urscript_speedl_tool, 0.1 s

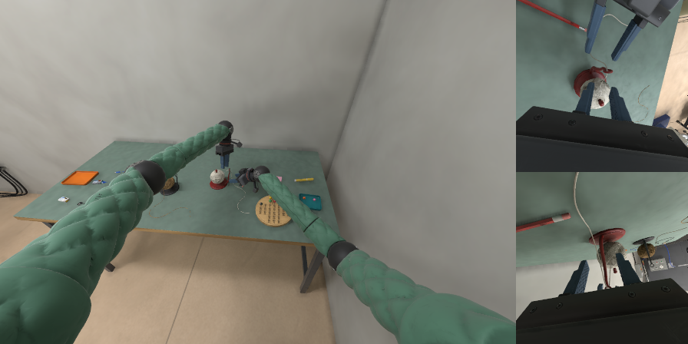R -137 709 776, -75 51 41, -50 -3 -86, 50. L -191 647 815, -8 94 -34, -43 -33 -84, 28. Camera 789, 0 65 76, 100 0 0

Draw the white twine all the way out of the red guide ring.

speedl(in_tool([-0.004, 0.001, 0.093, -0.03, 0.01, -0.02]), a=5) # right
rq_move(174) # right
speedl(in_tool([-0.006, 0.007, 0.090, 0.00, 0.01, -0.03]), a=5) # left
rq_move(189) # left
